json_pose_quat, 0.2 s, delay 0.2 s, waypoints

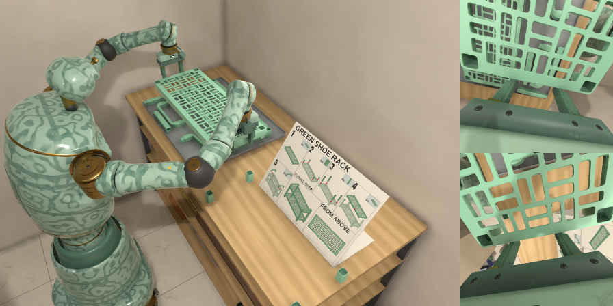R 591 -296 1019, 0 -2 -100, 100 0 0, 70. L 591 255 1022, 1 2 -100, -100 -1 -1, 70. Base. Camera 77 -1051 1825, 39 62 -68, 85 -53 -1
{"right": {"position": [0.591, -0.296, 1.019], "rotation": [0.008, 0.706, 0.708, -0.006], "gripper": 0.070}, "left": {"position": [0.591, 0.255, 1.022], "rotation": [0.008, -0.709, 0.705, 0.003], "gripper": 0.070}, "base": [0.000, 0.000, 0.000]}

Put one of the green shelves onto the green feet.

{"right": {"position": [0.589, -0.284, 1.020], "rotation": [0.003, 0.705, 0.709, 0.001]}, "left": {"position": [0.588, 0.242, 1.023], "rotation": [0.002, -0.713, 0.701, -0.006]}, "base": [0.000, -0.009, 0.000]}
